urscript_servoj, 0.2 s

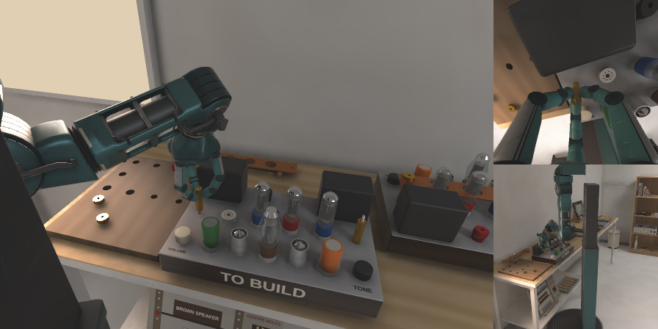R joints 66 -7 110 41 -94 104, 257 -216 123, 3 -1 -100, -96 -28 -2, 10, tips 0 -13 152, 13 7 152, -12 7 152. Torso joints 835. Base. Camera -251 -203 497, 83 -19 -52, -21 -98 2
servoj([1.1555, -0.1232, 1.9236, 0.7140, -1.6480, 1.8093])
rq_move(237)
set_thumb([0.000, -0.013, 0.152])
set_index([0.013, 0.007, 0.152])
set_middle([-0.012, 0.007, 0.152])
set_torso([0.835])
set_base([0.000, 0.000, 0.0000])

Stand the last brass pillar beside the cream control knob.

servoj([1.1557, -0.1261, 1.8939, 0.7127, -1.6224, 1.7872])
rq_move(255)
set_thumb([0.000, -0.004, 0.148])
set_index([0.005, 0.001, 0.147])
set_middle([-0.004, 0.002, 0.147])
set_base([0.000, 0.000, -0.0001])
